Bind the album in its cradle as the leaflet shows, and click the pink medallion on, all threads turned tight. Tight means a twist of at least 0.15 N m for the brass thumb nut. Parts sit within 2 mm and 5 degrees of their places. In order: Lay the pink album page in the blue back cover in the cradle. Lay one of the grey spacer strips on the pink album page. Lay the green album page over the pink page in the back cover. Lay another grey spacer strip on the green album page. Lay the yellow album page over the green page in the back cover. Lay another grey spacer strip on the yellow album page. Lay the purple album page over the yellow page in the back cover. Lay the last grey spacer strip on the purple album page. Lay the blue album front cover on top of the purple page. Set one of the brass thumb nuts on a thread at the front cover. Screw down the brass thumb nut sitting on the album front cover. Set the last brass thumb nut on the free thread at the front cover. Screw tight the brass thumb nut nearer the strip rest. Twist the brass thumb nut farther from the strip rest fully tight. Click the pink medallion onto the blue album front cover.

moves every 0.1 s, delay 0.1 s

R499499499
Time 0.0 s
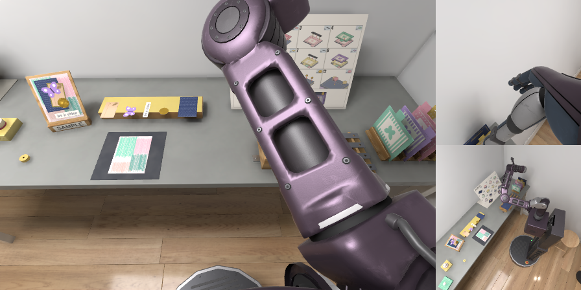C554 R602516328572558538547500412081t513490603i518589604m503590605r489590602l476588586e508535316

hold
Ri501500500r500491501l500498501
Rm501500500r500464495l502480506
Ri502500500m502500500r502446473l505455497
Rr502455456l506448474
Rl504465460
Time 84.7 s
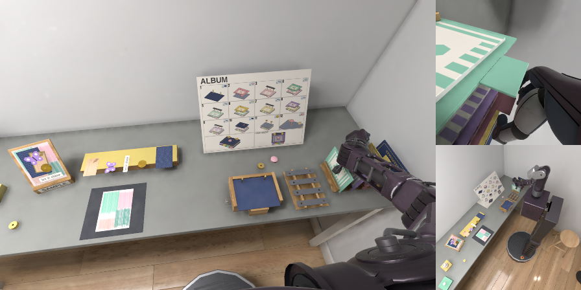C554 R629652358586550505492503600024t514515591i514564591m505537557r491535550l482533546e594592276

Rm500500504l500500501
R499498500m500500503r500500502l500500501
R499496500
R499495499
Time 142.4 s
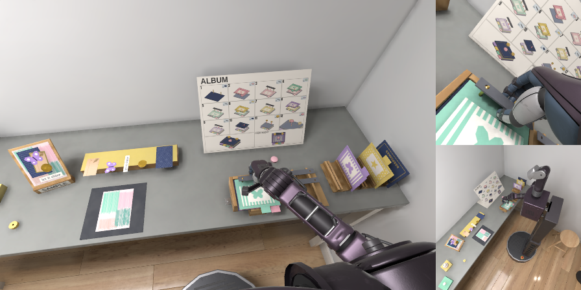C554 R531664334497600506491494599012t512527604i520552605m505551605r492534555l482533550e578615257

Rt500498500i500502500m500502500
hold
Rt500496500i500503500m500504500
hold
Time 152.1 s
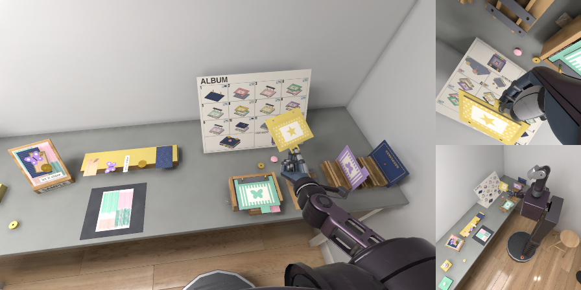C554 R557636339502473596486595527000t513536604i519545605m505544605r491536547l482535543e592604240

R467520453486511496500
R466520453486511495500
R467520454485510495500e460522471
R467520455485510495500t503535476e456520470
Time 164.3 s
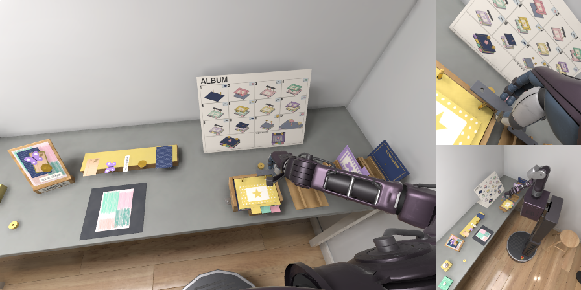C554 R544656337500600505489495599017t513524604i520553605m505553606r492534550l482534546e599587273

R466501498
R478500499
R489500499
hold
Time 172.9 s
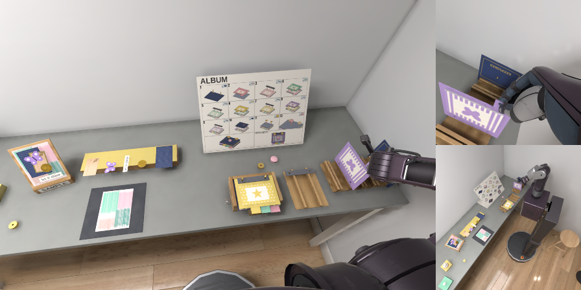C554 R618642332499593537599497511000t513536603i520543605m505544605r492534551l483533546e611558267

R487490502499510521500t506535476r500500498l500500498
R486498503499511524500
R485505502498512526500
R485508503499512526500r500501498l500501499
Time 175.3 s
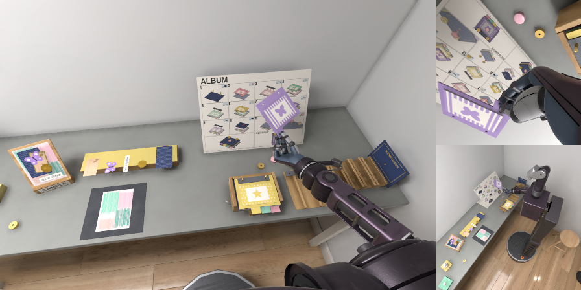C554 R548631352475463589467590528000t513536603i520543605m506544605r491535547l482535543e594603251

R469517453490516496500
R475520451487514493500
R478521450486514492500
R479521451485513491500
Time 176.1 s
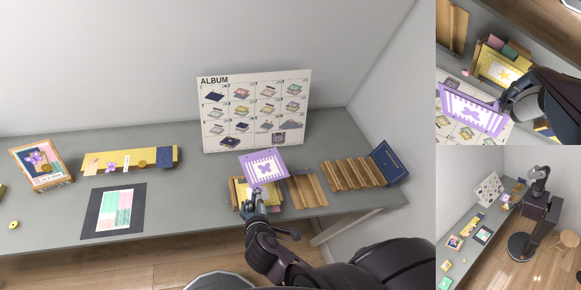C554 R527650309514502599495600499000t513535603i520543605m506544605r491535547l482535543e570618226

R483519467489510493500e455507468
R489517482493507496500
R494512494496503498500
R498506500498501499500
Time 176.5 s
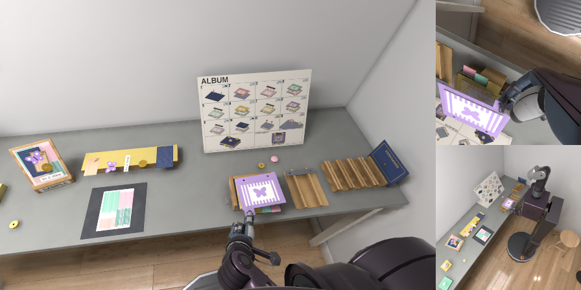C554 R523656300524512596501599488000t513536603i520543605m506544605r491535547l482535543e558620218

hold
hold
hold
R498498507499502502500
R498497513498503504500
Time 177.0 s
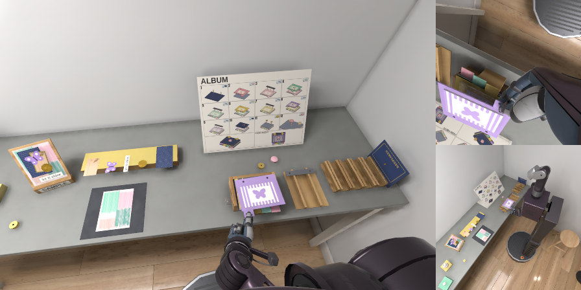C554 R523657300525513596502599486000t513535603i520543605m506544605r491535547l482535543e556620218

R498501514498503503500
R498506511
R498506506
hold
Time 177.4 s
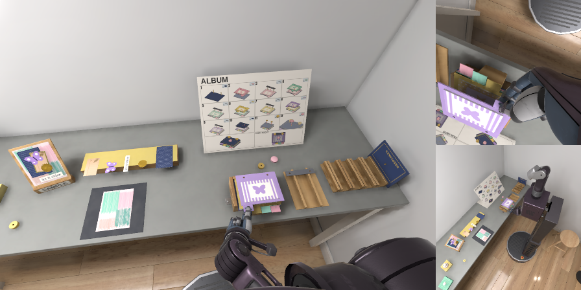C554 R522658304528516595497599484000t513535603i520543605m506544605r491535547l482535543e554622221

R499500500t505535477m498481488r500501500
hold
hold
R499503500
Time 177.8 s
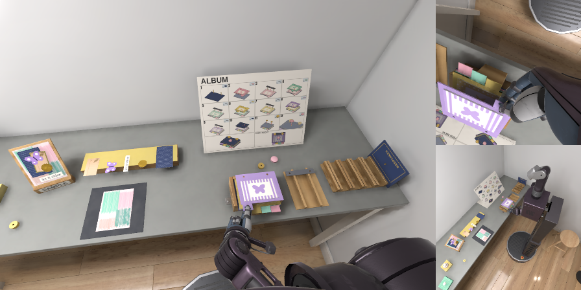C554 R522658305528516595497599484000t513535603i520543605m505544605r491536547l482535543e553622222

R499505500
R499506500
R498506500
R498505500
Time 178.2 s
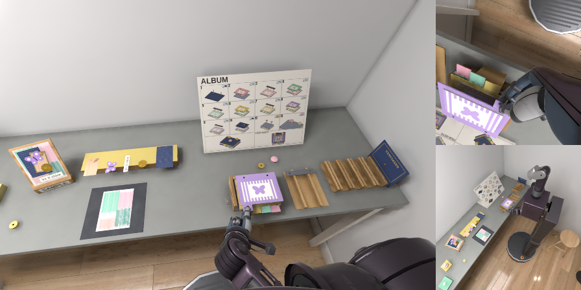C554 R522660305528516595497599484000t513535603i520543605m505544605r491536547l482535543e553622222

R498503500
R499502500
hold
R500502500499500500500
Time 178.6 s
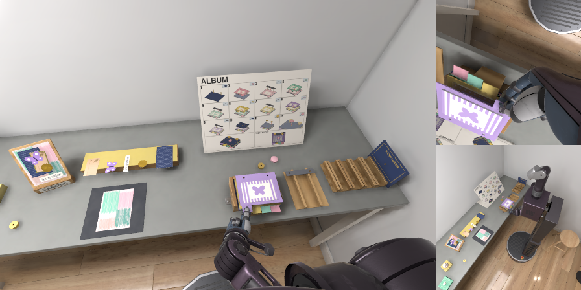C554 R522662305528516595497599484000t513536603i520543605m505544605r491536547l482535543e553622222

R500502501
R499502501
R498502501
hold
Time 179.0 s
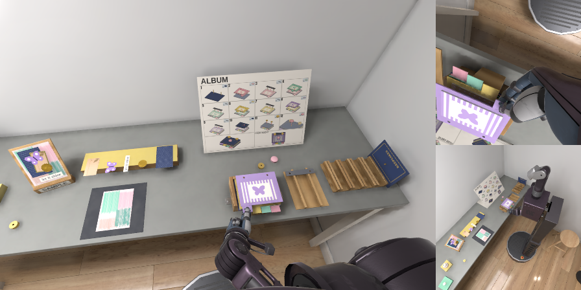C554 R522662305528517595497599484000t513536603i520544605m505544605r491536547l482535543e553622222

R498501500
hold
hold
Rt505534477i494478487m498481486
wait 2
R499497500
R499494500
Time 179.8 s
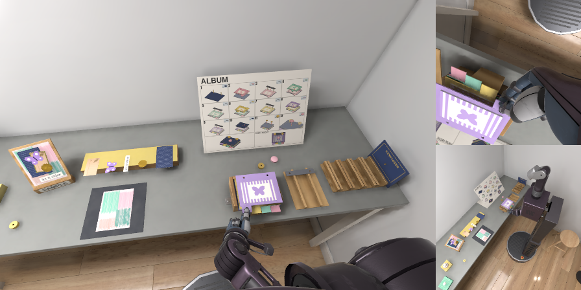C554 R522663305528517595497599484000t513536603i520543605m505543605r491536547l482535543e553622222

R499492500500500500500
R500492500
R499492500
R499492501
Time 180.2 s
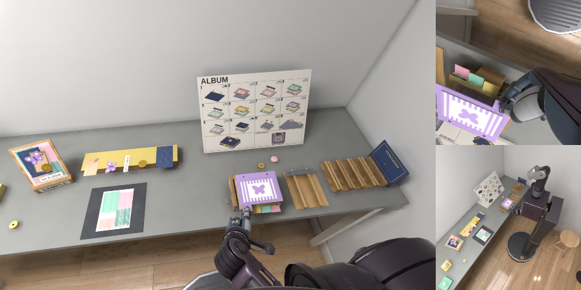C554 R522660305528517595497599484000t513536603i520543605m505544605r491536547l482535543e553622222

R499492501
R499492500
hold
hold
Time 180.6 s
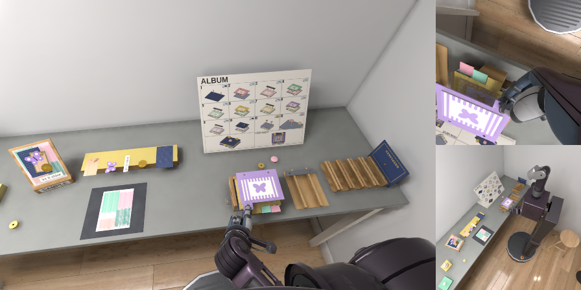C554 R522657305528517595497599484000t513536603i520543605m505544605r491536547l482535543e553622221

hold
R498502501498500500500
R498503502495500501500
R499504502494500501500
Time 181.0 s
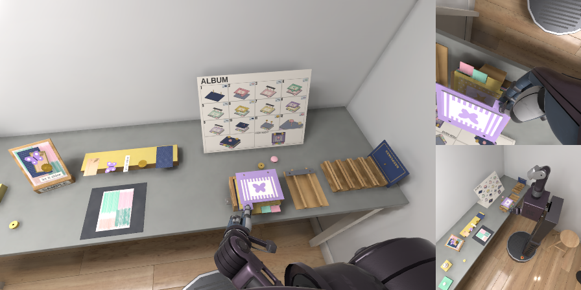C554 R522657305528519594497598482000t513536603i520543605m505544605r491536547l482535543e553622222

R499504501495500501500t505534478e502502507
R499503501497500500500e502501505
hold
hold
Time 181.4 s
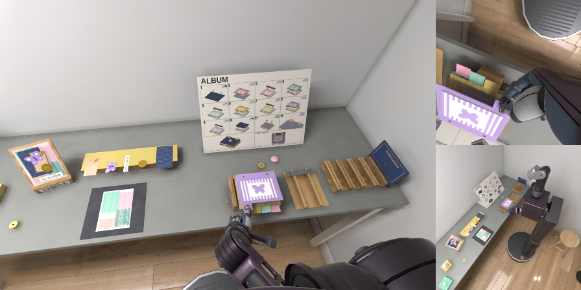C554 R522658305527525593496597476000t513536603i520543605m505544605r491536547l482535543e553623224

hold
R498502500
R498505500
R499506500
R499506500
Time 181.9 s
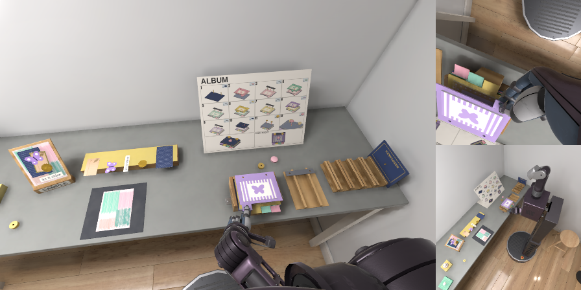C554 R522660305527525593496597476000t513536603i520543605m505544605r491536547l482535543e553623224

R499505499
R498503499
hold
R499501500
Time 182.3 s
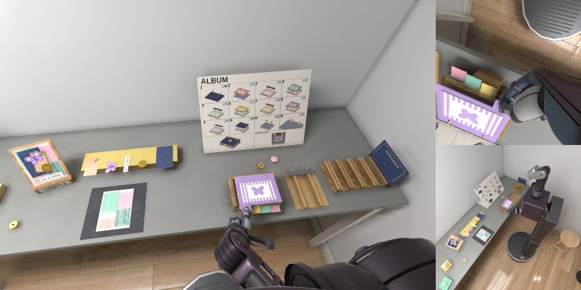C554 R522661305527525593496597476000t513536603i520543605m505544605r491536547l482535543e553623224

R500502501
R500502501
R499502502
R498502501
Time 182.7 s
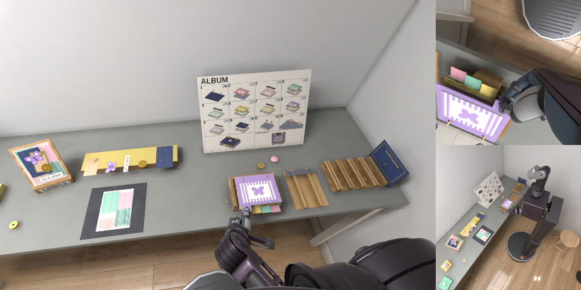C554 R522662305527525593496597476000t513536603i520543605m505544605r491536547l482535543e553623224

hold
R499501499
hold
Rt504533479m498480486
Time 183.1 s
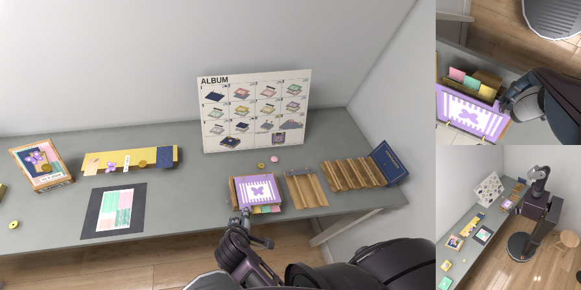C554 R522663305527525593496597476000t513536603i520543605m505544605r491536547l482535543e553623224

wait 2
R499505500502500500500
R499509500504499500500t503526486i495483491m499485490
R499507500t501510496i499494497m500494497
R499503500t500499500i500501500m500501500
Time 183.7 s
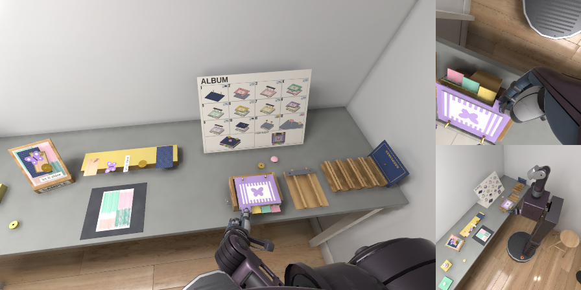C554 R522664305527522594496598478000t512535603i520543605m505543605r491536547l482535543e553623223

R499502500t500497500i500503500m500503500
R499502499t500496500i499505500m500505500
R500502493t500493500i500507500m500507500r500500503l500500502
R502502486i499506500r500499503l500499502
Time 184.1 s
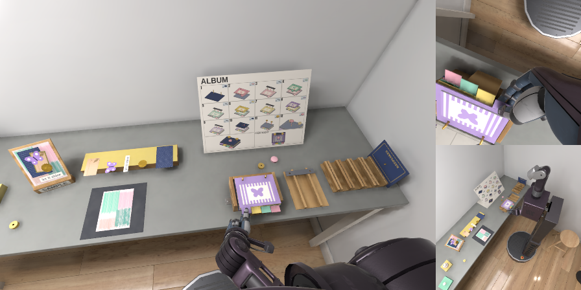C554 R522666305526521594496598479002t513532604i520546605m505547605r491536547l482535543e553622223

R511501483501495497500t500497500i500503500m500503500r500498506l501498505
R522500486501489492500t500499501l500499503
R533498493501482488500r500500503
R540496501501478486500t500493500i500507500m500507500r500500502l500500501e559477510
